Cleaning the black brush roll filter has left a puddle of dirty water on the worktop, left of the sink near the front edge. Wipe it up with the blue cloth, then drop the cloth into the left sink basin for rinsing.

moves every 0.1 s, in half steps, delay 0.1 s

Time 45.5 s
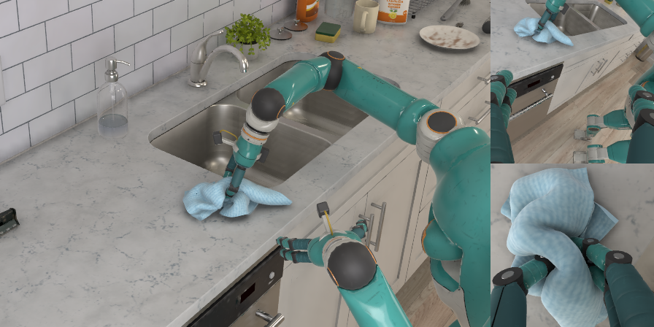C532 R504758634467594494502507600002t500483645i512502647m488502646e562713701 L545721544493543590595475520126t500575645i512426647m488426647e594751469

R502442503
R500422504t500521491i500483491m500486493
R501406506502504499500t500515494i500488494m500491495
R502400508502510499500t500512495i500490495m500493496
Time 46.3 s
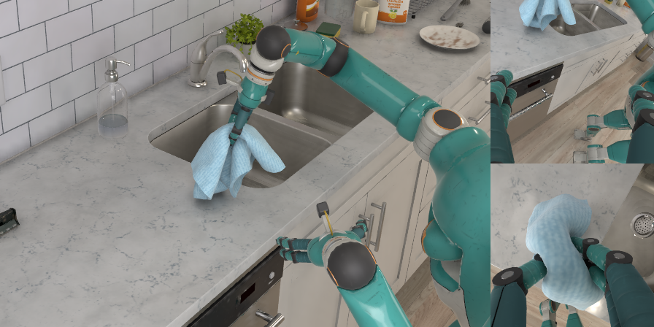C532 R505721642468595499511505599003t500483645i512502647m488503646e562700697 L545721544493543590595475520126t500575645i512426647m488426647e594751469

R514432575502510499500e535466522
R517448587502512499500m500491496e541482532
R517468596502512499500
R517484600503510501500
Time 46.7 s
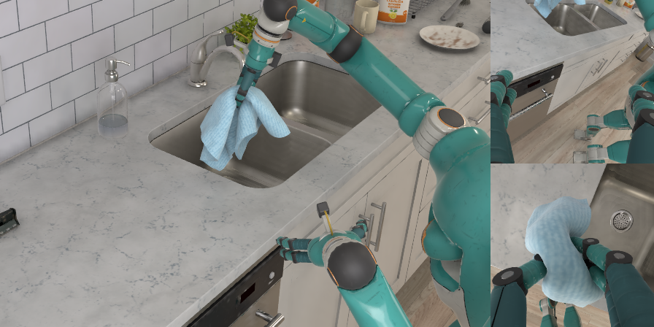C532 R509709660468595503519503598003t500483645i512502647m488504646e571695704 L545721544493543590595475520126t500575645i512426647m488426647e594751469

R518500602503510501500t500515494i500487494m500489495
R518514602502512499500t500518493i500485493m500487494
R518532598502512499500t500520491i500484491m500485492
R516548590502510499500t500522489i500482490m500483491
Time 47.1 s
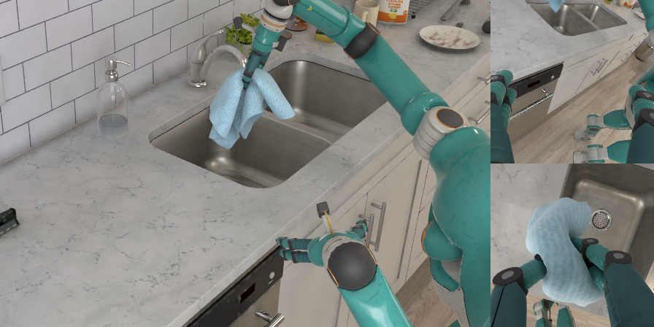C532 R513712682469595506527502596002t500483645i512502647m488503646e583697713 L545721544493543590595475520126t500575645i512426647m488426647e594751469

R512566576503510501500t500525488i500480489m500481490
R511580560503512501500t500525487i500479488
R508592543502512499500
R506600531502512499500t500525487
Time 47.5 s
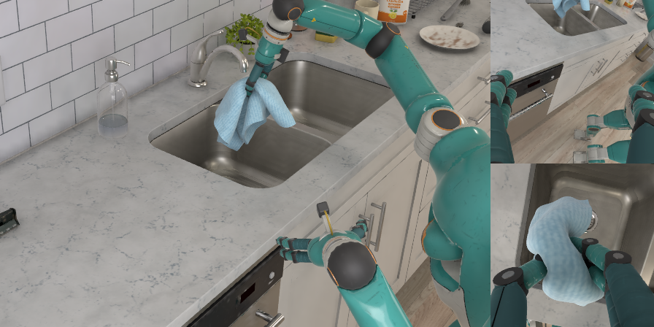C532 R515729696470595510535501594001t500484645i512501647m488503646e596699719 L545721544493543590595475520126t500575645i512426647m488426647e594751469

R505602518503510501500
R503602510503510501500
R501602506500510500500
R500604504500508500500
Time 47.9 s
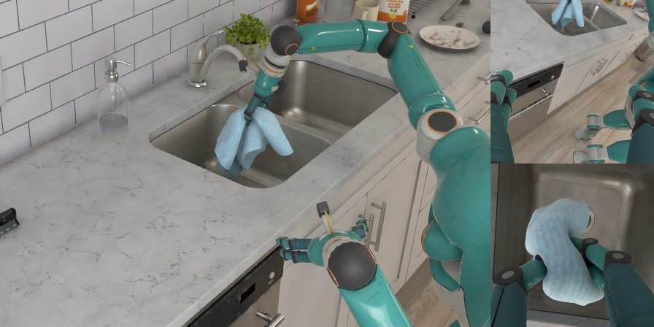C532 R515752699471595514542499591001t500484645i512501647m488503646e601699721 L545721544493543590595475520126t500575645i512426647m488426647e594751469

R502602503i500480488
R502598503501502502500
R502582503
R502566503
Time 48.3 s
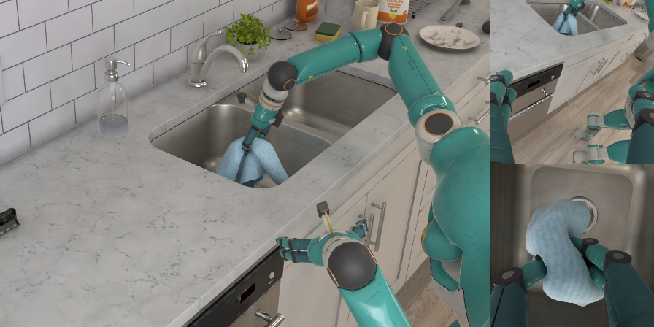C532 R516773699471595515544499590001t500484645i512501647m488503646e599701721 L545721544493543590595475520126t500575645i512426647m488426647e594751469

R501550502
R501534502
R501516502
hold
